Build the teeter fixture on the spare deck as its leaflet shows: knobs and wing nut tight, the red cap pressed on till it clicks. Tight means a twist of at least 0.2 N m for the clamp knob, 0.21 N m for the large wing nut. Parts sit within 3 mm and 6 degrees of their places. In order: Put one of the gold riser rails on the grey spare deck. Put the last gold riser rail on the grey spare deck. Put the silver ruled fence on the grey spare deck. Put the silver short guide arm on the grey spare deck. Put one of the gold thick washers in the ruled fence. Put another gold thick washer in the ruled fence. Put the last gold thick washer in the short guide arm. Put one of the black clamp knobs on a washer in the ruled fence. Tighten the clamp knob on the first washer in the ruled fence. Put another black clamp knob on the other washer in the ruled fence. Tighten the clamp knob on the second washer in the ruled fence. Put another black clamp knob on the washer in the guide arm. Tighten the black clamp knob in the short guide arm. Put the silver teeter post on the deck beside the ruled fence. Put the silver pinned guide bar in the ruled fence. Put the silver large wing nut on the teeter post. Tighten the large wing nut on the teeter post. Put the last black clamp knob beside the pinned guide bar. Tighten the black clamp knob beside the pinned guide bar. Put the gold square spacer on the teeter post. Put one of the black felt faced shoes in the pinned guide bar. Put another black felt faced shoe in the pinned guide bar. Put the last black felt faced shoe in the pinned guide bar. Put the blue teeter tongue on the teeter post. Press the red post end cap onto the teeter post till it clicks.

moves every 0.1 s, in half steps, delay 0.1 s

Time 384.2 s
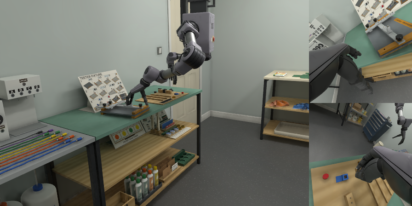C515 R538606809501600501510501401006t515535625i521558626m505555626r488542557l472539553e609547816 L468603629500600500595500468096t515512623i526395624m505394625r484394622l460398603e546529566

B523559500
B525562500
B526564501
B527567501
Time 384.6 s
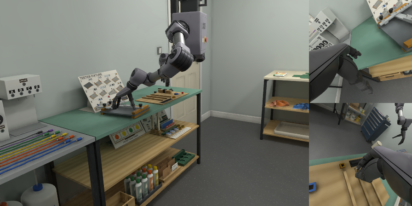C515 R520606788501600501510501401006t515535625i521558626m505555626r488542557l472539553e591547795 L449603608500600500595500468096t515512623i526395624m505394625r484394622l460398603e528529545

Rt502508498m500497498l500500499 B527568500
B527569500
B527568500
B528569500
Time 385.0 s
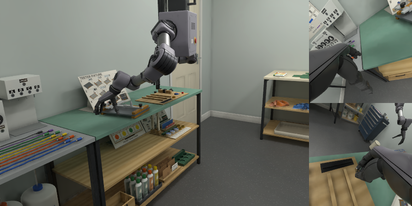C515 R499606763501600501511501401006t516535625i521558626m505554625r488542557l472539552e570547771 L429603584500600500595500468096t515512623i526395624m505394625r484394622l460398603e508529521

B528569500
B527567500
B525564500
B525563500
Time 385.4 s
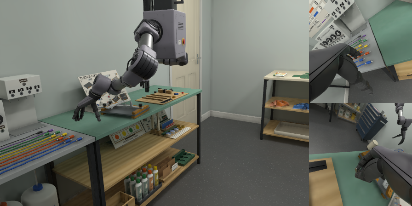C515 R478606739501600501511501401006t516535625i521558626m505554625r488542557l472539552e549547747 L408602559500600500595500468096t515512623i526395624m505394625r484394622l460398603e487529497

B524561500
B524559500
B522555500
B521551500
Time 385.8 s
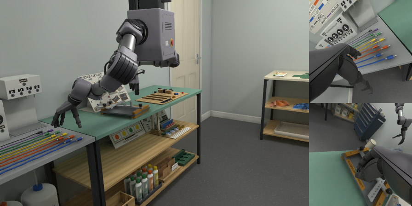C515 R460606717501600501511501401006t516535625i521558626m505554625r488542557l472539552e531547725 L389603538500600500595500468096t515512623i526395624m505394625r484394622l460398603e468529475

B519547500
B517543500
B515538501
B513533501
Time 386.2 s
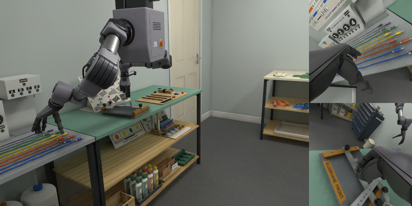C515 R445606700501600501511501401006t516535625i521558626m505554625r488542557l472539552e516547708 L374603521500600500595500468096t515512623i526395624m505394625r484394622l460398603e453529458

B511529500
B509524500
B508518500
B505512500
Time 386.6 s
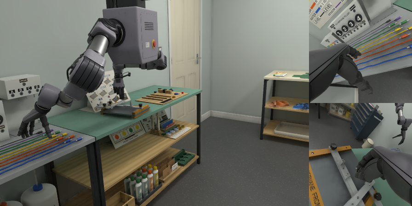C515 R436606690501600501511501401006t516535625i521558626m505554625r488542557l472539552e507547698 L366603510500600500595500468096t515512623i526395624m505394625r484394622l460398603e445529447

B503507500
hold
hold
hold
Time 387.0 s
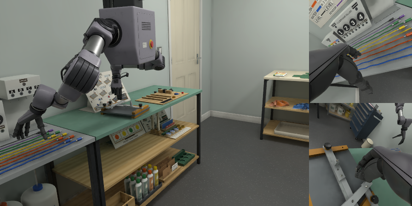C515 R433606687501600501511501401006t516535625i521558626m505554625r488542557l472539552e504547695 L363603507500600500595500468096t515512623i526395624m505394625r484394622l460398603e442529445

Rt500509498i499493498m500498500
hold
hold
Rt501509497
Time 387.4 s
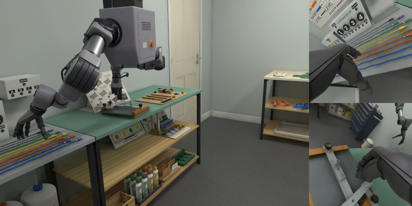C515 R433606687501600501511501401006t515535625i521558626m505555626r488542557l472539552e504547695 L363603508500600500595500468096t515512623i526395624m505394625r484394622l460398603e442529445

Rm500497498
hold
Rr500501499l500501500
R508506506
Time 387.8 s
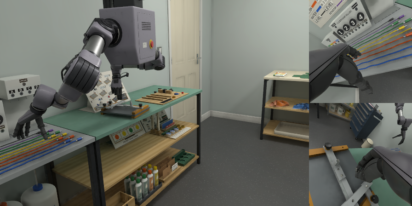C515 R433606687501600501511501401006t515535625i521558626m505555625r488542557l472539552e504547695 L363603508500600500595500468096t515512623i526395624m505394625r484394622l460398603e442529445

R526518520498502499500
R538526528497504497500t502509497l500500499
R534526526499504497500
R523526517
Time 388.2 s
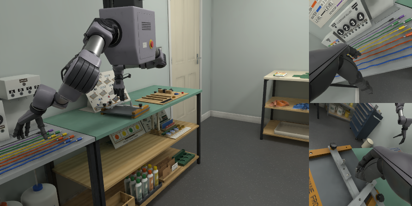C515 R438609691502600500509500400006t515535625i521558626m505555625r488543556l472540552e507543697 L363603508500600500595500468096t515512623i526395624m505394625r484394622l460398603e442529445

R512524507
R502518501
R498508499498500499500
hold
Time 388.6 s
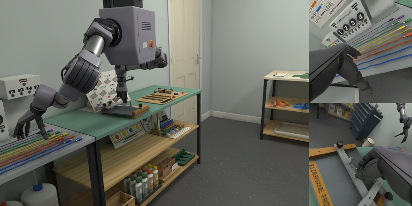C515 R441614693503600500508500400006t516535625i521558626m505554625r488543556l472540551e508544696 L363603507500600500595500468096t515512623i526395624m505394625r484394622l460398603e442529445

hold
hold
R500500500501500498500
R499502502498498495500
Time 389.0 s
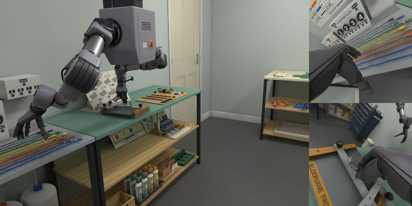C515 R441614693503600499508499400006t516535625i521558626m505554625r488543556l472540551e508544695 L363603507500600500595500468096t515512623i526395624m505394625r484394622l460398603e442529445

R497506501496496494500
R498510499
R501510498
R500512500
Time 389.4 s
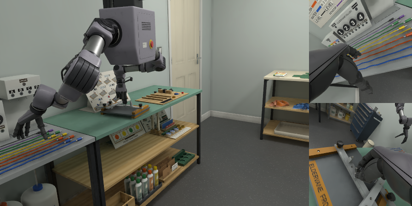C515 R441615693506600498510497401006t516535625i521558626m505554625r488543556l472540551e505549693 L363603507500600500595500468096t515512623i526395624m505394625r484394622l460398603e442529445

R500512500
R501512498
R500500500
hold
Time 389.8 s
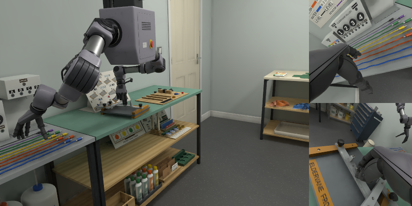C515 R441617693506600498510497401006t516535625i521557626m505554625r488543556l472540551e505551691 L363603508500600500595500468096t515512623i526395624m505394625r484394622l460398603e442529445

hold
hold
hold
hold
R501498498500506500500t501511497i499492497r500500499
